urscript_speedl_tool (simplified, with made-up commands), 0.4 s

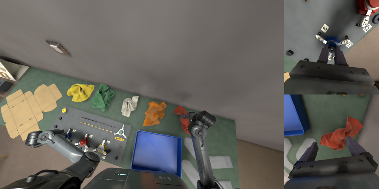R 339 726 62, 0 100 0, 7 0 100, 94. L -617 813 -38, 0 100 0, 21 0 -98, 23. Base. Camera 869, 0 93 36, 100 0 0

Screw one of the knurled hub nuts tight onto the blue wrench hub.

right: speedl(in_tool([0.000, 0.000, 0.000, 0.00, 0.00, 0.00]), a=5)
right: rq_move(0)
left: speedl(in_tool([-0.002, 0.000, 0.000, 0.01, -0.02, 2.16]), a=5)
left: rq_move(255)
set_base([0.000, 0.000, 0.000])
